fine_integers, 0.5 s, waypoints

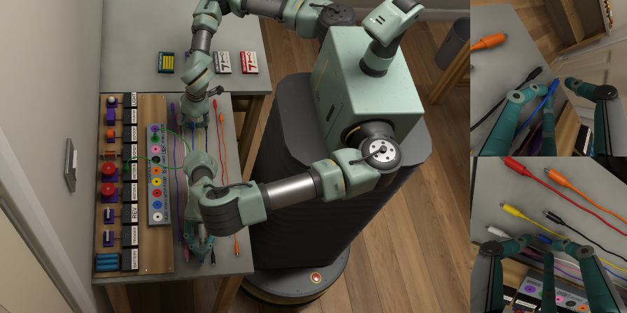R 421 -165 41, 0 -4 -100, 2 100 -4, 29, tips 0 -37 146, 13 7 146, -13 8 147. L 424 262 30, 1 79 -62, 0 62 79, 23, tips 0 38 147, 9 -5 147, -9 -5 147. Base. Camera 534 718 1297, -16 -51 -85, -99 10 12
42102,-16455,4079,-382,-31394,633,2891,0,-3748,14643,1260,706,14625,-1320,799,14650,42411,26221,3006,105,28215,13742,2255,0,3761,14654,878,-536,14674,-857,-501,14713,0,0,0

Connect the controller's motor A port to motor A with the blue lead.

42100,-16444,4082,-380,-31396,647,2892,0,-3767,14645,1286,731,14640,-1413,810,14706,42414,26209,3015,107,28217,13748,1084,0,3079,15013,335,-127,14466,-316,-189,14405,8,10,2
